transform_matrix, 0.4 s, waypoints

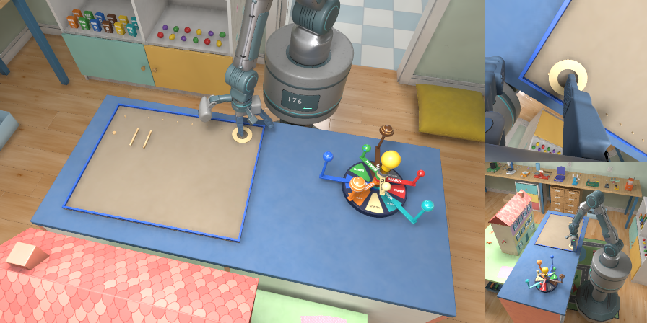R 390 -174 34, 0 1 -100, 39 -92 -1, 89. Base. Camera 1154 13 1009, -54 -14 -83, -22 97 -1
matrix: 0.919 0.394 -0.001 0.390 0.394 -0.919 0.005 -0.174 0.001 -0.006 -1.000 0.034; gripper: 0.089
base: 0.000 0.000 0.000

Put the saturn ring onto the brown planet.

matrix: 0.700 0.714 0.006 0.393 0.714 -0.700 -0.006 -0.168 0.000 0.009 -1.000 0.042
